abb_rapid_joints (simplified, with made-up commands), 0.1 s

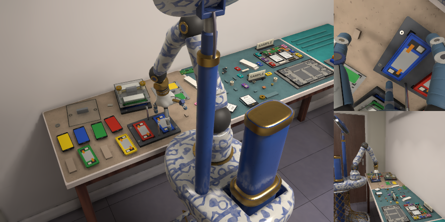R joints 7 20 14 134 -28 34 -53, 375 -8 49, -3 -18 -98, 11 98 -18, 142, tips 0 -82 147, 69 40 147, -69 39 146. Torso joints 551. Base. Camera -597 614 1046, 65 -40 -64, -56 -83 -4
MoveAbsJ [6.5,19.8,14.4,133.5,-27.6,33.6,-52.6], v10, fine, tool0;
g_MoveTo 142.1;
Set_thumb [0.0,-82.2,146.8];
Set_index [69.3,39.7,146.8];
Set_middle [-69.1,39.4,145.8];
Set_torso [550.5];
Set_base [0.0,0.0,0.0];

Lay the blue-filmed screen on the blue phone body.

MoveAbsJ [6.6,19.8,14.5,133.5,-27.5,33.7,-52.6], v10, fine, tool0;
g_MoveTo 141.9;
Set_thumb [0.0,-81.6,147.0];
Set_index [70.4,40.1,146.3];
Set_middle [-70.9,41.0,146.7];
Set_base [-0.1,-0.1,0.0];
